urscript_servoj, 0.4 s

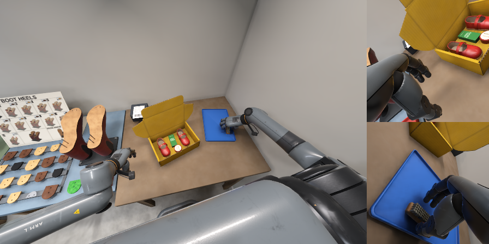R joints -3 56 -8 87 88 -51 -83, 496 -456 34, 27 -14 -95, 45 90 0, 44, tips 17 16 124, 26 77 125, 6 77 125, -15 77 121. L joints 23 77 -73 141 1 -59 82, 391 155 138, 0 1 -100, -98 21 0, 62, tips 17 -8 123, 27 -86 124, 6 -86 125, -16 -87 121. Torso joints 745. Base. Head -17 52. Camera 123 -23 713, 59 -18 -78, -30 -95 0
servoj([-0.0579, 0.9702, -0.1374, 1.5230, 1.5378, -0.8845, -1.4490]) # right
rq_move(138) # right
set_thumb([0.017, 0.016, 0.124]) # right
set_index([0.026, 0.077, 0.125]) # right
set_middle([0.006, 0.077, 0.125]) # right
set_ring([-0.015, 0.077, 0.121]) # right
servoj([0.3960, 1.3459, -1.2826, 2.4578, 0.0214, -1.0353, 1.4317]) # left
rq_move(91) # left
set_thumb([0.017, -0.008, 0.123]) # left
set_index([0.027, -0.086, 0.124]) # left
set_middle([0.006, -0.086, 0.125]) # left
set_ring([-0.016, -0.087, 0.121]) # left
set_torso([0.745])
set_base([0.000, 0.000, 0.0000])
set_head([-0.3013, 0.9017])

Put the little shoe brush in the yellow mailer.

servoj([-0.0454, 0.9501, -0.1521, 1.4939, 1.5317, -0.8745, -1.4689]) # right
set_thumb([0.017, 0.015, 0.124]) # right
set_index([0.026, 0.076, 0.125]) # right
set_base([0.000, 0.000, -0.0001])
set_head([-0.2984, 0.9003])
